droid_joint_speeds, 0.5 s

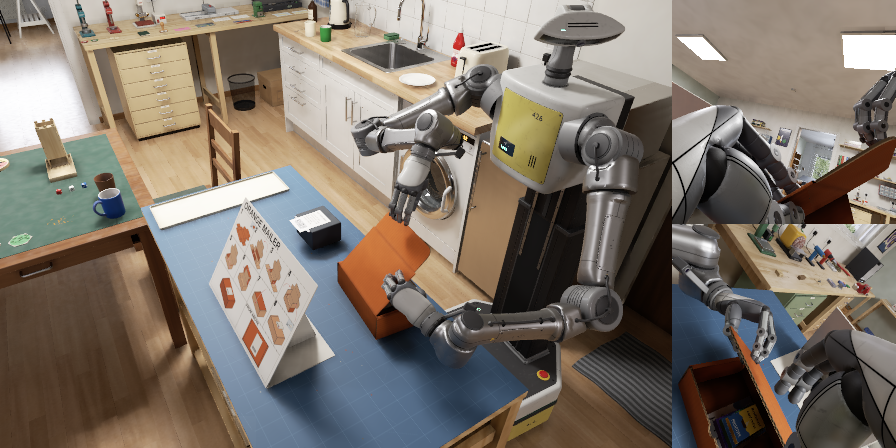R joints 61 29 -56 134 39 -101 62, 516 33 262, 7 -4 -100, 83 55 4, 53, tips 13 16 134, 25 85 136, 6 86 136, -11 86 131. L joints 24 34 -12 82 137 -63 -36, 611 144 166, -25 -94 -23, -70 33 -63, 3, tips 16 -32 133, 24 -50 134, 4 -53 134, -11 -52 130. Torso joints 804. Base. Camera 1136 895 992, -34 -73 -59, -90 43 -1

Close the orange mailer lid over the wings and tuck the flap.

[-0.09, -0.45, -0.47, -0.29, -0.90, -0.07, 0.52, 0.48, 0.000, 0.000, 0.000, 0.000, 0.000, 0.000, 0.000, 0.000, 0.000, 0.000, 0.000, 0.000, 0.00, 0.00, 0.00, 0.00, 0.00, 0.00, 0.00, 1.00, -0.002, 0.000, 0.001, 0.000, 0.000, 0.000, -0.001, -0.002, 0.002, 0.000, 0.000, 0.000, 0.000, 0.000, 0.000, 0.000]
